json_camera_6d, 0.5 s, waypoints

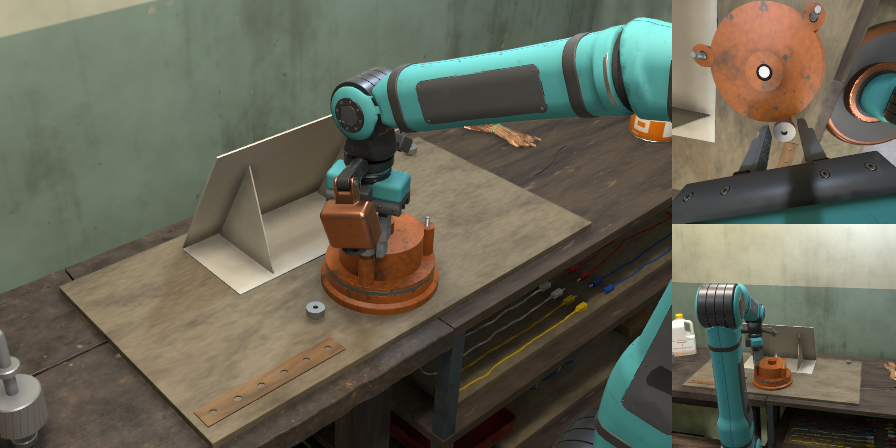R 45 30 1278, 0 84 54, 92 21 -32, 37. Camera 841, 0 -84 -54
{"arm": {"position": [0.045, 0.030, 1.278], "rotation": [0.385, -0.493, 0.780, 0.923, 0.208, -0.324], "gripper": 0.037}}

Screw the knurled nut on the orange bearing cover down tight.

{"arm": {"position": [0.045, 0.030, 1.278], "rotation": [-0.116, -0.534, 0.837, 0.993, -0.064, 0.098], "gripper": 0.037}}
